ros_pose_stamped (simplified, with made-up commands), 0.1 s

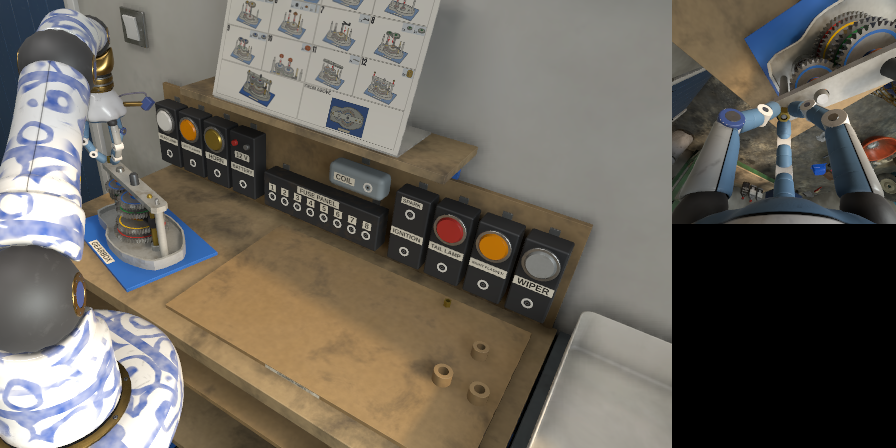R 486 458 162, 0 0 -100, -95 -32 0, 13, tips 0 -14 146, 12 7 147, -13 8 147. Base. Camera -125 -476 685, 72 42 -55, 54 -84 7
pose: {position: {x: 0.4862, y: 0.4578, z: 0.1620}, orientation: {x: 0.811, y: -0.585, z: -0.003, w: 0.000}}
gripper: {position: 0.0127}
thumb: {thumb_x: 0.0000, thumb_y: -0.0135, thumb_z: 0.1465}
index: {index_x: 0.0120, index_y: 0.0070, index_z: 0.1465}
middle: {middle_x: -0.0135, middle_y: 0.0077, middle_z: 0.1469}
base: {forward: 0.0000, left: 0.0000, turn_left: 0.000}

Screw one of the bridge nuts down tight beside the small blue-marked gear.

pose: {position: {x: 0.4865, y: 0.4576, z: 0.1616}, orientation: {x: 0.811, y: -0.586, z: -0.002, w: 0.001}}
gripper: {position: 0.0086}
thumb: {thumb_x: 0.0000, thumb_y: -0.0110, thumb_z: 0.1466}
index: {index_x: 0.0091, index_y: 0.0056, index_z: 0.1465}
middle: {middle_x: -0.0145, middle_y: 0.0077, middle_z: 0.1469}
